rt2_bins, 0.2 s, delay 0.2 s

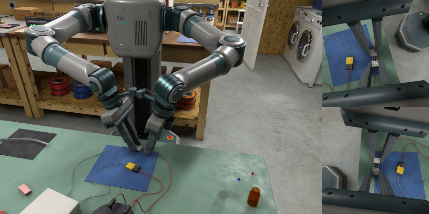R 694 117 19, 8 40 -91, 98 -21 0, 23. L 706 171 18, -6 -25 -97, -98 22 0, 23. Camera 1351 277 575, -86 -9 -51, -11 99 1

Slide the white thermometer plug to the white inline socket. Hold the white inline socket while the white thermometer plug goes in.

0 128 128 128 128 128 128 255 128 126 128 128 128 128 255
